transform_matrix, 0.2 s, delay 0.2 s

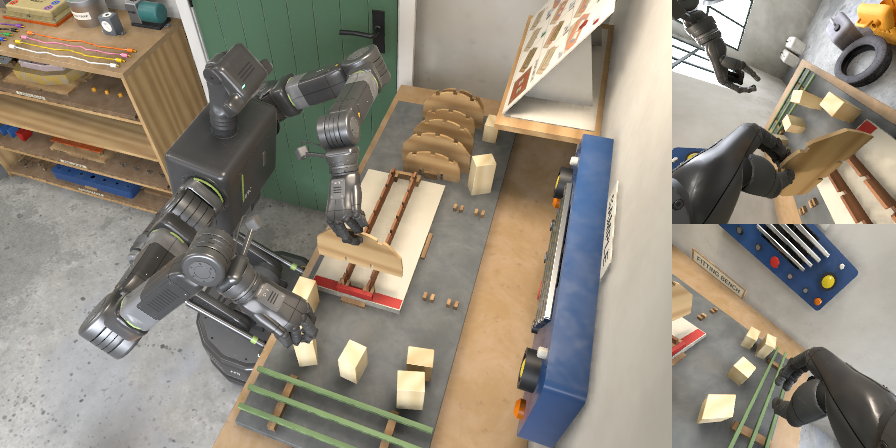R 455 -442 240, 3 0 -100, 100 0 3, 16, tips 15 32 124, 24 62 125, 7 62 125, -10 40 66, -21 39 60. L 474 -180 210, 42 1 -91, 0 100 1, 2, tips 15 -38 124, 24 -54 126, 7 -55 125, -10 -43 56, -22 -42 51. Base. Camera 755 -819 1071, -30 58 -76, 92 37 -8
right matrix: -0.002 0.999 0.033 0.455 1.000 0.002 0.001 -0.442 0.001 0.033 -0.999 0.240; gripper: 0.016; thumb: 0.015 0.032 0.124; index: 0.024 0.062 0.125; middle: 0.007 0.062 0.125; ring: -0.010 0.040 0.066; little: -0.021 0.039 0.060
left matrix: -0.908 0.000 0.418 0.474 0.004 1.000 0.008 -0.180 -0.418 0.009 -0.908 0.210; gripper: 0.002; thumb: 0.015 -0.038 0.124; index: 0.024 -0.054 0.126; middle: 0.007 -0.055 0.125; ring: -0.010 -0.043 0.056; little: -0.022 -0.042 0.051
base: 0.000 0.000 0.000

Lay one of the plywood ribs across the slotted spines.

right matrix: -0.002 0.999 0.034 0.455 1.000 0.002 0.000 -0.440 0.000 0.034 -0.999 0.240; gripper: 0.015; ring: -0.010 0.041 0.065; little: -0.021 0.039 0.059
left matrix: -0.907 0.000 0.420 0.473 0.001 1.000 0.003 -0.189 -0.420 0.003 -0.907 0.199; gripper: 0.000; thumb: 0.017 -0.049 0.120; index: 0.022 -0.048 0.123; middle: 0.006 -0.050 0.122; ring: -0.011 -0.044 0.055
